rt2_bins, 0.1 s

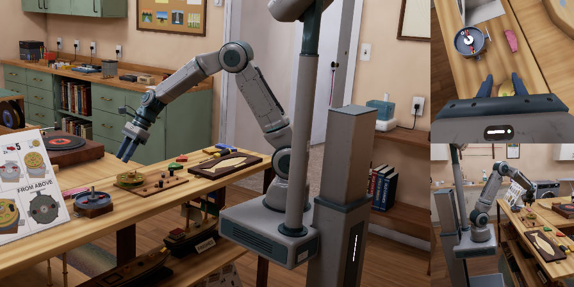R 534 339 127, 10 53 -85, 98 -17 0, 42. Base. Camera -832 1264 658, 67 -68 -28, -70 -71 4

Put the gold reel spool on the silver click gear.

0 133 117 119 130 128 125 158 128 128 128
